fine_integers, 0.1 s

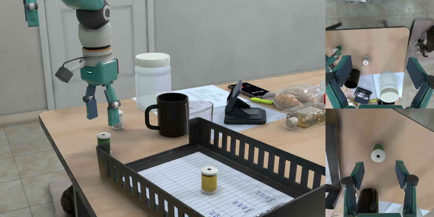R 502 24 90, 2 2 -100, -52 86 0, 58. L 383 236 278, 0 0 -100, 0 100 0, 96. Camera 320 -944 433, 30 90 -32, 95 -33 -2
50240,2430,8956,-8354,30017,170,5799,38312,23567,27847,0,-31403,3,9600

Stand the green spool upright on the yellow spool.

50081,1937,8124,-8150,30303,-15,5799,38321,23594,27837,-1,-31410,0,9600
